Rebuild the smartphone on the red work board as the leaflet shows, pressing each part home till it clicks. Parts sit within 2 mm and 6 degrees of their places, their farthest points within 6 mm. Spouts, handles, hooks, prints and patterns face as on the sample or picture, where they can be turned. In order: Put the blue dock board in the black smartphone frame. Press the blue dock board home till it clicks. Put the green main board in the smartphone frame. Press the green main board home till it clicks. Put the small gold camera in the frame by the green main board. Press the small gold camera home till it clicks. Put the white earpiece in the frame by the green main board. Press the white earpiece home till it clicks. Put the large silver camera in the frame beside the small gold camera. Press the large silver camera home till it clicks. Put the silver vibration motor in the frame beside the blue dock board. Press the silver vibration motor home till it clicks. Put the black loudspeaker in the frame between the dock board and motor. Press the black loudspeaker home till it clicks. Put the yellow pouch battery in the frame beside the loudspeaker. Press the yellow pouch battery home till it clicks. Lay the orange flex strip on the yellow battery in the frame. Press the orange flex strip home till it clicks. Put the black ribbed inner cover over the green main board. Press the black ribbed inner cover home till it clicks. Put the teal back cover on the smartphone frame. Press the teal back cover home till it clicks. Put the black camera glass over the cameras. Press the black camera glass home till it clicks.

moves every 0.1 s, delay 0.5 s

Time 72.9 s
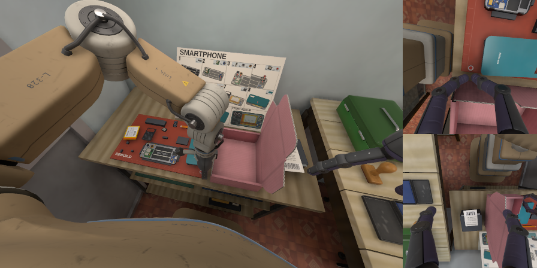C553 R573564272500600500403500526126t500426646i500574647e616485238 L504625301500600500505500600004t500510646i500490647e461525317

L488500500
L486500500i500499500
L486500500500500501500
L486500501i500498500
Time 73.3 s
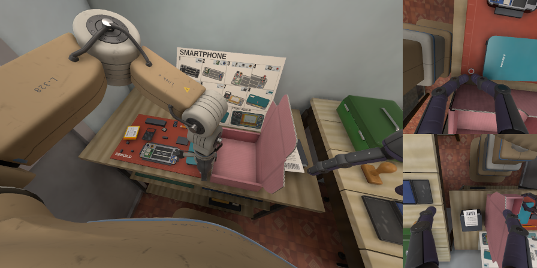C553 R573564272500600500403500526126t500426646i500574647e616485238 L504628301500600500505500600003t500510646i500490647e461528317

L486499501t500502501
L485499500i500498501
L487500500t500501500i500501500
L490500500
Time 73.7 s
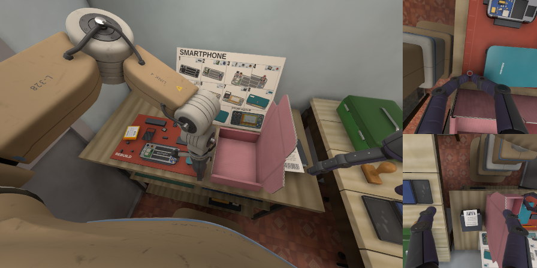C553 R573564272500600500403500526126t500426646i500574647e616485238 L499628302501600500505500600003t500510646i500491646e458528318

L493500500i500502500
Li500502500
Lt500500501
hold
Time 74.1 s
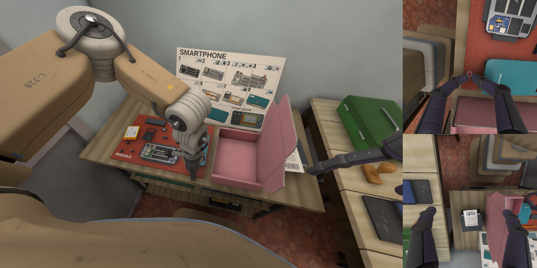C553 R573564272500600500403500526126t500426646i500574647e616485238 L494628302500600500505500600005t500510646i500489647e454527320

Lt500499501
Li500500501
Lt500513501i500484501
L499497499t500530499i500473499
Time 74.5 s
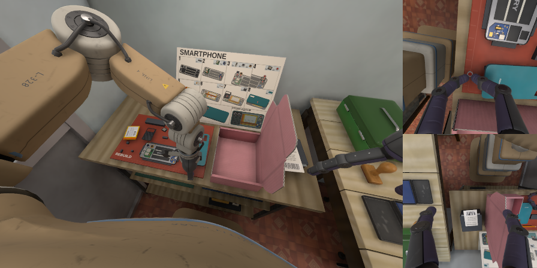C553 R573564272500600500403500526126t500426646i500574647e616485238 L492628302500600500505500600003t500511646i500491647e452527320

L499493499t500527499i500476499
L499489500t500516499i500487499
L499488499500501500500t500503499i500498499
L499491499500506500500t500502494i500499486
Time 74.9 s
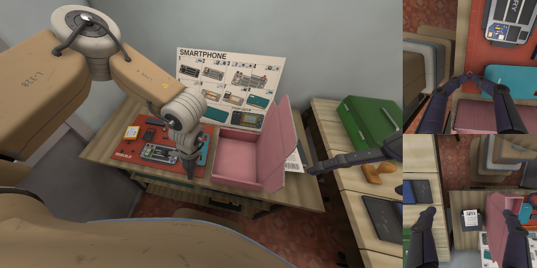C553 R573564272500600500403500526126t500426646i500574647e616485238 L492627303500600500505500600003t500510647i500491647e452527320

L499493499500512500500t500497489i500501484
L498496499500523500500t500495486i500501487
L498498499500533500500t500493490i500506495e501493499
L498499499500539500500t500495495i500510499
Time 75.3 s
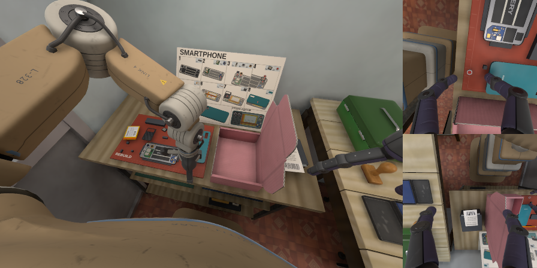C553 R573564271500600500403500526126t500426646i500574647e616485238 L492625303500600500505500600053t500537646i500467646e451526320

L497499499501542500500t500497498i500512500
L497501499500544500500t500496499i500505500
L497502500500544500500t500494500i500505500e501495499
L497503500500542500500t500492500
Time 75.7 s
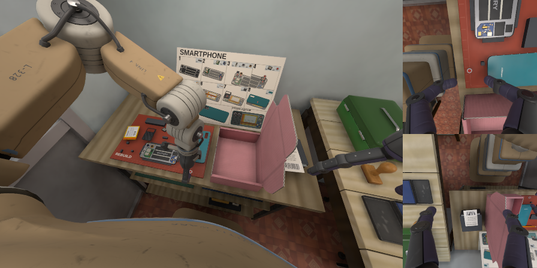C553 R573564272500600500403500526126t500426646i500574647e616485238 L492623302500600500531500595046t500533633i500470631e451523320

L498503499500537500500t500495500
L498503499500528500500t500496500
L498503499500517499500t500497500
L499501499500508499500t500496500
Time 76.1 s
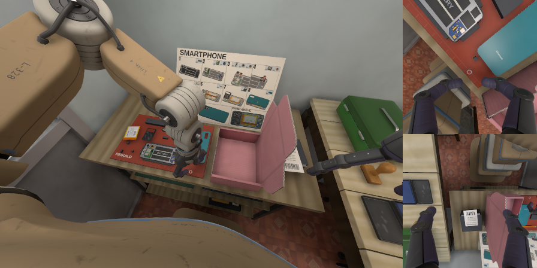C553 R573565272500600500403500526126t500426646i500574647e617485238 L491624302499600500581500559031t500527630i500480631e452521319

Lt500500499i500503499
Lt500498500i500501500
Lt500499500
L499500499i500499500
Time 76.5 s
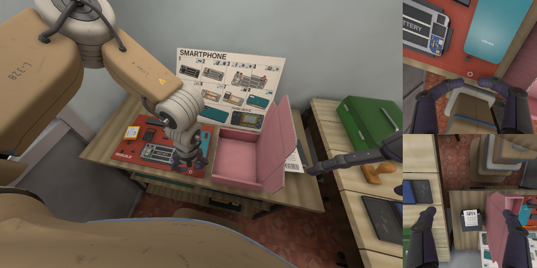C553 R573565272500600500403500526126t500426646i500574647e617485238 L491625303499600500599501515021t500520630i500483631e453520319

L498504499
L498508499
L499510499
L499511499
L499510500
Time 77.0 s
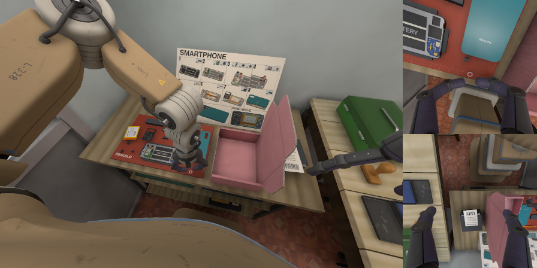C553 R573565272500600500403500526126t500426646i500574647e617485238 L491626302500600500599500510017t500517630i500484631e453520319

L499507499
L499502499
hold
hold
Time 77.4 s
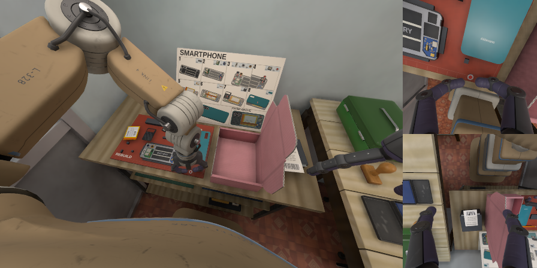C553 R573565272500600500403500526126t500426646i500574647e617485238 L491630302500600500599500510017t500517630i500483631e453523319

Lt500495500i500505500
hold
Li500505500
Lt500497500i500505500
Lt500499500i500501500
